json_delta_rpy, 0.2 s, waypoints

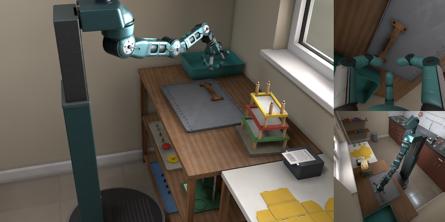R 625 348 155, 0 0 -100, -100 -3 0, 35, tips 0 -26 136, 22 13 137, -22 13 136. Base. Camera -92 -1473 1056, 21 83 -52, 97 -24 0

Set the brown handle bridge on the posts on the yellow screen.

{"arm": {"position": {"x": 0.4, "y": 0.4, "z": -22.4}, "thumb": {"thumb_x": 0.0, "thumb_y": 0.3, "thumb_z": -0.3}, "index": {"index_x": -0.1, "index_y": 0.0, "index_z": 0.1}, "middle": {"middle_x": 0.0, "middle_y": 0.2, "middle_z": -0.1}}}
